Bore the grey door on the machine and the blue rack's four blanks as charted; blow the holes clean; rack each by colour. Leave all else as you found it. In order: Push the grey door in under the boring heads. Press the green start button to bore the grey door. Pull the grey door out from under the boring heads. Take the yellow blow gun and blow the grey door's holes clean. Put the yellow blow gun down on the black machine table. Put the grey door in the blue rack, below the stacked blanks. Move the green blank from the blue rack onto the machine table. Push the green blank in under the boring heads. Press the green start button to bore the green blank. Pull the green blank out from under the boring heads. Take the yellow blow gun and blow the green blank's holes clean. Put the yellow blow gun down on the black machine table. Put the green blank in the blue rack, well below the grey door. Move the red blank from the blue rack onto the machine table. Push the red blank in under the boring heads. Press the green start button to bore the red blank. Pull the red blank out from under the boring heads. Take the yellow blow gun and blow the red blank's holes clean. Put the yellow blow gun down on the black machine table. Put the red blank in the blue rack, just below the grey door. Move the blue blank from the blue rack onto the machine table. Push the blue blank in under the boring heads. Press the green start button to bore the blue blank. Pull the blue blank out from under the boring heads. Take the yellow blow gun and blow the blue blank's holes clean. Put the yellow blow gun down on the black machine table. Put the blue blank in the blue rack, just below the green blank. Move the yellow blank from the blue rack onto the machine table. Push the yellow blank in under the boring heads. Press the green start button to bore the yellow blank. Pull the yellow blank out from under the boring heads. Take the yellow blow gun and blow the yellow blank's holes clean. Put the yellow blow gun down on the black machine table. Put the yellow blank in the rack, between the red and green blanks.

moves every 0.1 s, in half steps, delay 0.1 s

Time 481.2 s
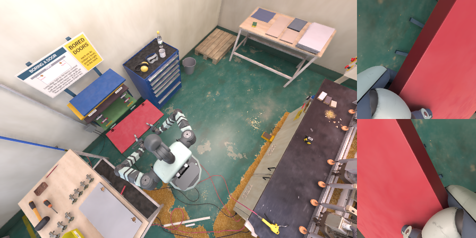C566 R383824379418483554489598514013t513530602i517556605m505556604r490555601e475768379 L354822347442481579515402487012t511472603i518447605m504447605r489448602e358766256

R526554471507498513500 L528554470509500506500
R523548474507498513500 L526550471509500506500
R516530481505500514500 L518530480
R509508491 L510510490508500504500
R505498497
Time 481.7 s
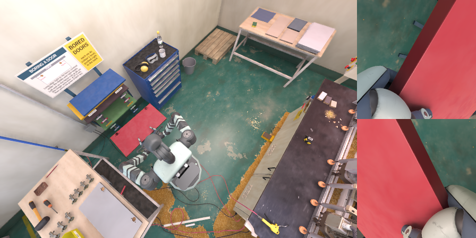C566 R389838373418480554486598515013t513531602i517556605m505556604r490555601e470775373 L360835340442479579516402486012t511472603i518447605m504447605r489448602e363773262

R502492499505498511500
hold
hold
hold
B503500500
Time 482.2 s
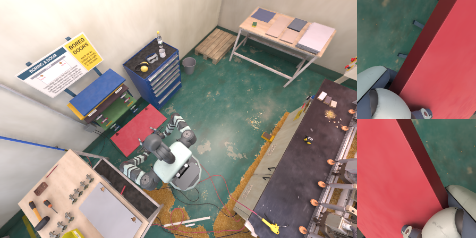C566 R390838372418479553485598516013t513531602i517556605m505556604r490555601e469776373 L360836340442478578517403486012t511472603i518447605m504447605r489448602e364774263

B507500500
B513500501
Lt502471486r502511495 B518500501
B523500501
B528501501
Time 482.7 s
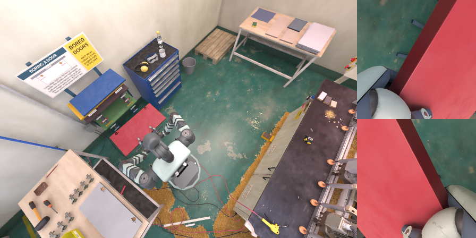C566 R387838375418479553485598516013t513531602i517556605m505556604r490555601e465776376 L358836342442478578517403485012t511472603i518447605m504447605r489448602e360774266

B533501501
R500492497504500509500 B537500501
B540500502
B544501502
L502494499 B546501502
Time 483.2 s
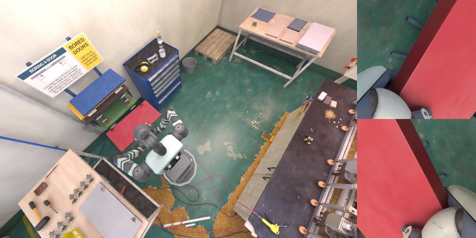C566 R372838388418479553485598516013t513531602i517556605m505556604r490555601e451776389 L342836355441478578517403486012t512472603i518447605m504447605r490448602e346774278

B550501502
B551500502
B553500502
B555501502
R503492500 B556501502
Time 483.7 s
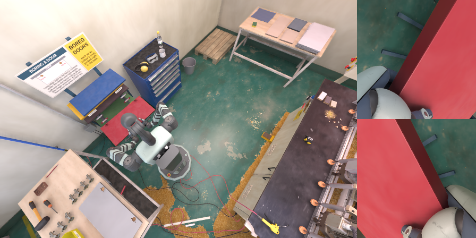C566 R350838405417479552485598515013t513531602i517556605m505556604r490555601e430776407 L321836373441478578517403486012t512472603i518447605m504447605r490448602e326774295

B557501502
B556501502
B555501502
B553501503
B551501503
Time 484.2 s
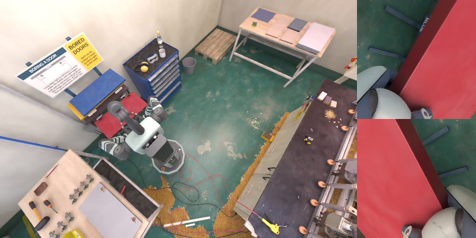C566 R326838425417479552485598515013t513531602i517556605m505556604r490555601e406776427 L297836392440478577517403486012t511472603i518447605m504447605r490448602e303774315

Lt503471485r501510495 B550500502
B548500501
B544501501
Lr501509496 B540501502
B536500502
